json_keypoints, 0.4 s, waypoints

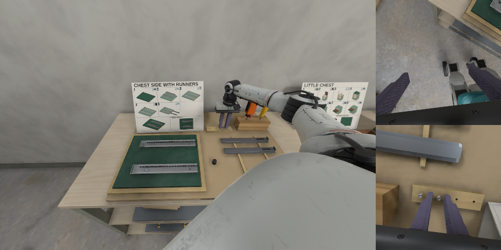R 454 -591 837, 0 0 -100, 61 79 0, 24. L 330 240 1146, 0 0 -100, 0 -100 0, 128. Base. Head -39 41. Camera 136 -53 1361, 59 -47 -66, -63 -78 0
{"right": {"points": [454.5, -590.7, 957.3, 440.8, -608.2, 837.3, 467.6, -573.3, 837.3]}, "left": {"points": [329.6, 239.8, 1266.0, 329.8, 165.7, 1146.1, 329.6, 313.7, 1146.0]}, "base": [0.0, 0.0, 0.000], "head": [-0.676, 0.720]}

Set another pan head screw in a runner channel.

{"right": {"points": [454.2, -589.8, 957.5, 448.4, -598.3, 837.5, 460.6, -582.4, 837.5]}, "left": {"points": [329.8, 239.7, 1265.9, 330.0, 165.6, 1145.9, 329.8, 313.6, 1145.8]}, "base": [-0.3, 0.0, 0.000], "head": [-0.671, 0.714]}
